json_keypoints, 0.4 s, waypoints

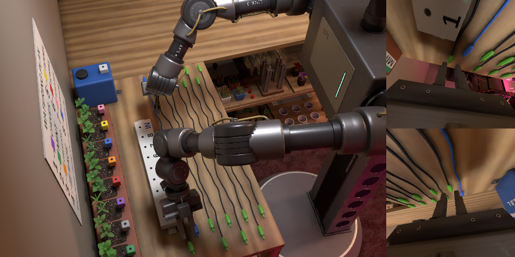R 597 -333 52, 3 -62 -79, 100 4 0, 19. L 574 254 53, -10 55 -83, -98 -18 0, 19. Camera 631 745 1196, -10 -60 -79, -99 17 -1
{"right": {"points": [594.3, -258.7, 146.1, 578.1, -333.5, 51.7, 616.6, -331.8, 51.6]}, "left": {"points": [586.4, 188.3, 152.8, 554.8, 250.7, 53.4, 593.2, 257.7, 53.2]}}

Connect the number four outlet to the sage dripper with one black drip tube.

{"right": {"points": [594.1, -288.3, 111.5, 578.1, -363.2, 17.0, 616.6, -361.5, 17.0]}, "left": {"points": [584.3, 210.0, 117.0, 552.8, 272.3, 17.4, 591.2, 279.3, 17.3]}}
